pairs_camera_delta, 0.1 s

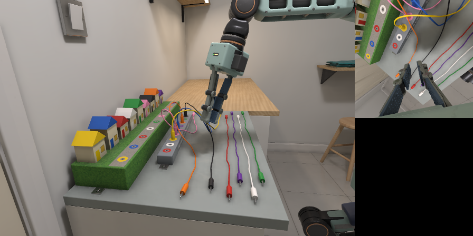R 91 -8 571, -26 95 17, 76 10 65, 21. Base. Camera 303, -5 -95 -31

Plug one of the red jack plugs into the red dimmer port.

position x=+10 y=+12 z=-26 rotation rx=-9.6 ry=+10.4 rz=-3.7 | base forward=+0 left=+0 turn_left=+0.0
